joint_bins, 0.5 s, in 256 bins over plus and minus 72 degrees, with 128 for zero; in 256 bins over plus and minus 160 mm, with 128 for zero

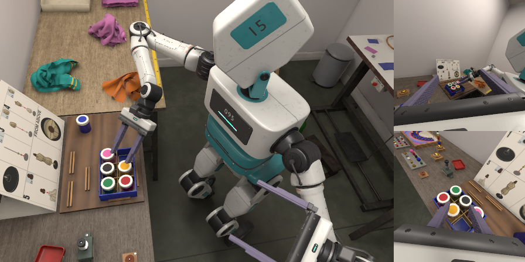R joints 96 66 -100 138 -131 61 64, 472 -172 130, 65 25 -72, 36 -93 0, 59. L joints 18 55 42 113 -48 86 0, 352 296 424, 39 -92 -7, -83 -39 40, 128. Torso joints 305. Base. Camera 646 393 1042, -42 -45 -79, -81 57 10

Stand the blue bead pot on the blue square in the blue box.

129 159 132 112 162 112 74 141 128 128 128 128 128 128 128 255 128 128 128 128
